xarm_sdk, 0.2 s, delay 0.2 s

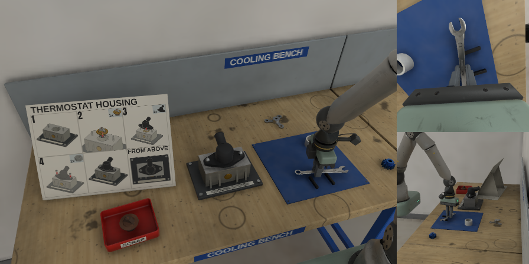R 425 -77 876, -1 -7 -100, -97 25 -1, 12. Camera -142 477 1657, 73 -19 -66, -26 -96 -1
arm.set_servo_cartesian([424.8, -77.3, 875.6, -179.6, -4.0, -104.7])
arm.set_gripper_position(96)

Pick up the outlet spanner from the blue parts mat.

arm.set_servo_cartesian([423.8, -72.7, 938.6, -180.2, -1.1, -95.2])
arm.set_gripper_position(3)
